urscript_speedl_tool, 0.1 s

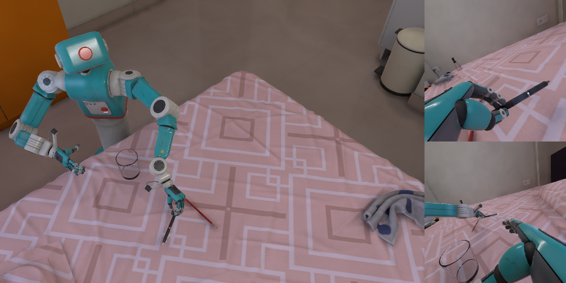R -451 1037 852, 87 35 35, 38 -1 -93, 63, tips 10 -25 70, 14 87 70, 2 88 71, -9 88 68, -20 83 54. L -129 1119 677, -6 83 -56, -88 21 42, 3, tips 10 -23 82, 16 -35 83, 4 -37 83, -7 -28 38, -14 -27 34. Camera 1181, 0 75 66, 100 1 0

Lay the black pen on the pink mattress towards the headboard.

speedl(in_tool([0.000, 0.000, 0.000, 0.00, 0.00, 0.00]), a=5) # right
rq_move(0) # right
set_thumb([0.000, 0.000, 0.000]) # right
set_index([0.000, 0.000, 0.000]) # right
set_middle([0.000, 0.000, 0.000]) # right
set_ring([0.000, 0.000, 0.000]) # right
set_little([0.000, 0.000, 0.000]) # right
speedl(in_tool([-0.066, 0.009, 0.113, 0.05, 0.03, -0.05]), a=5) # left
rq_move(255) # left
set_thumb([0.000, 0.000, 0.000]) # left
set_index([0.000, 0.000, 0.000]) # left
set_middle([0.000, 0.000, 0.000]) # left
set_ring([0.000, 0.000, 0.000]) # left
set_little([0.000, 0.000, 0.000]) # left
